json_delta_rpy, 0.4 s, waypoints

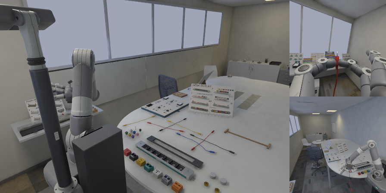R 495 -24 440, 46 87 16, 87 -48 9, 4, tips 0 -16 158, 30 94 177, 0 11 161, -30 94 177. Base. Camera -678 344 798, 63 -70 -35, -75 -66 -2

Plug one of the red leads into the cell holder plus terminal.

{"arm": {"position": {"x": -0.4, "y": -0.1, "z": 0.1}, "grip": 0.00, "thumb": {"thumb_x": 0.0, "thumb_y": 7.9, "thumb_z": -5.3}, "index": {"index_x": 0.0, "index_y": 0.4, "index_z": 0.0}, "middle": {"middle_x": 0.0, "middle_y": -11.2, "middle_z": -7.1}, "ring": {"ring_x": 0.0, "ring_y": 0.7, "ring_z": -1.0}}, "base": {"forward": 54.7, "left": -1.1, "turn_left": -2.4}}
